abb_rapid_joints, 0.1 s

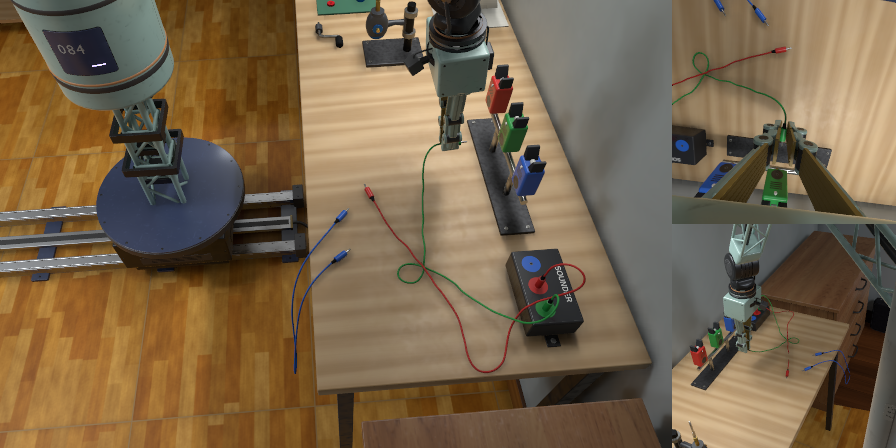R joints -61 54 94 7 26 -36, 430 768 127, 0 10 -99, -100 -2 0, 10. Torso joints 253. Camera 1164 513 920, -56 2 -82, 6 100 -2
MoveAbsJ [-61.3,54.3,94.4,6.7,26.4,-35.7], vmax, fine, tool0;
g_MoveTo 10.4;
Set_torso [252.6];

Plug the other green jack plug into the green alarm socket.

MoveAbsJ [-61.3,54.4,94.4,6.8,26.4,-35.8], vmax, fine, tool0;
g_MoveTo 0.3;
